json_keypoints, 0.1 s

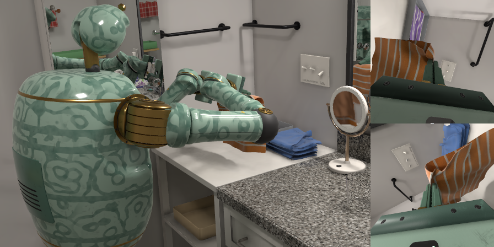R 645 -11 1136, 92 20 -33, -35 7 -93, 2. L 671 134 1128, 93 13 -35, 36 -5 93, 2. Base. Camera -528 -1093 1508, 61 74 -28, 76 -65 -7
{"right": {"points": [534.3, -35.8, 1175.3, 648.8, -12.2, 1146.0, 641.1, -10.7, 1125.4]}, "left": {"points": [559.3, 118.4, 1169.6, 674.7, 133.3, 1138.1, 666.8, 134.3, 1117.4]}, "base": [0.0, 0.0, 0.000]}

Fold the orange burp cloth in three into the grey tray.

{"right": {"points": [549.1, -41.0, 1188.2, 665.3, -16.7, 1168.6, 660.2, -15.6, 1149.3]}, "left": {"points": [573.7, 113.2, 1181.2, 691.2, 128.8, 1159.6, 685.8, 129.4, 1140.4]}, "base": [0.2, -0.1, 0.000]}
